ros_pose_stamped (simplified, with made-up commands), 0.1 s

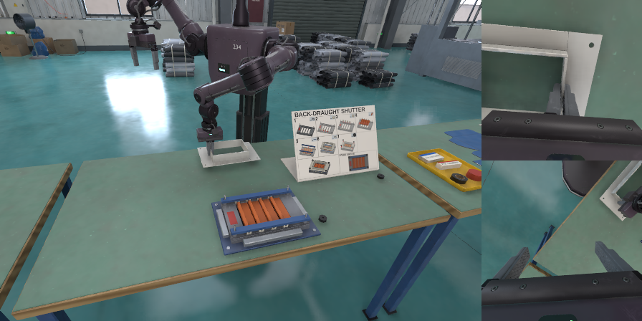R 344 -296 1212, 0 0 -100, 0 100 0, 110. L 302 -7 850, 0 0 -100, 73 -68 0, 4. Base. Camera 1105 598 1449, -74 -41 -54, -50 87 3
right_pose: {position: {x: 0.3437, y: -0.2961, z: 1.2121}, orientation: {x: 0.000, y: -1.000, z: -0.001, w: 0.001}}
right_gripper: {position: 0.1100}
left_pose: {position: {x: 0.3019, y: -0.0068, z: 0.8504}, orientation: {x: 0.918, y: 0.397, z: 0.002, w: 0.000}}
left_gripper: {position: 0.0037}
base: {forward: 0.0000, left: 0.0000, turn_left: 0.000}

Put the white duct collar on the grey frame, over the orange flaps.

right_pose: {position: {x: 0.3440, y: -0.2952, z: 1.2123}, orientation: {x: 0.000, y: -1.000, z: 0.000, w: 0.001}}
left_pose: {position: {x: 0.3299, y: 0.0267, z: 0.8733}, orientation: {x: 0.919, y: 0.395, z: -0.001, w: -0.003}}
left_gripper: {position: 0.0000}
base: {forward: 0.0000, left: -0.0001, turn_left: 0.000}
